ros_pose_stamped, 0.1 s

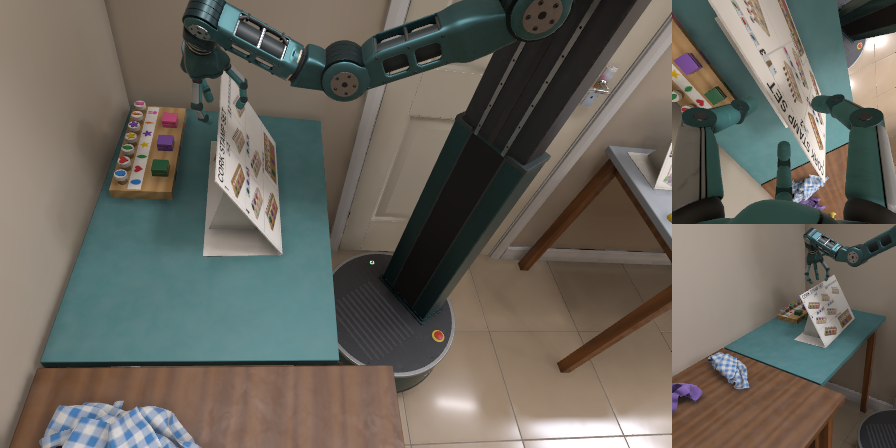R 472 -382 294, -18 10 -98, -2 99 10, 72, tips 0 -43 152, 39 22 152, -39 22 152. Base. Camera 848 364 919, -49 -42 -77, -78 61 16
pose: {position: {x: 0.4725, y: -0.3821, z: 0.2940}, orientation: {x: 0.015, y: -0.995, z: -0.050, w: 0.088}}
gripper: {position: 0.0721}
thumb: {thumb_x: 0.0000, thumb_y: -0.0433, thumb_z: 0.1523}
index: {index_x: 0.0389, index_y: 0.0225, index_z: 0.1523}
middle: {middle_x: -0.0388, middle_y: 0.0224, middle_z: 0.1517}
base: {forward: 0.0000, left: 0.0000, turn_left: 0.000}

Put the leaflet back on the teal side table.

pose: {position: {x: 0.4784, y: -0.3848, z: 0.3261}, orientation: {x: 0.015, y: -0.995, z: -0.050, w: 0.088}}
gripper: {position: 0.0707}
thumb: {thumb_x: 0.0000, thumb_y: -0.0435, thumb_z: 0.1522}
index: {index_x: 0.0380, index_y: 0.0216, index_z: 0.1524}
middle: {middle_x: -0.0381, middle_y: 0.0217, middle_z: 0.1518}
